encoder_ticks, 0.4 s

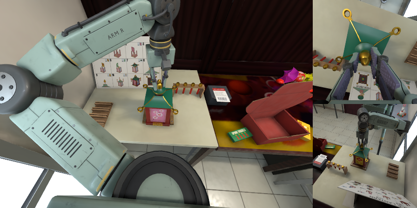R joints -67 108 61 117 -121 -106 -76, 588 18 242, 1 0 -100, -29 96 0, 25. Torso joints 603. Base. Camera 232 5 547, 63 4 -78, 7 -100 0
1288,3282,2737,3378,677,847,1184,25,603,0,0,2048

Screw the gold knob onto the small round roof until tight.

1291,3270,2736,3379,681,841,1772,10,602,0,0,2048
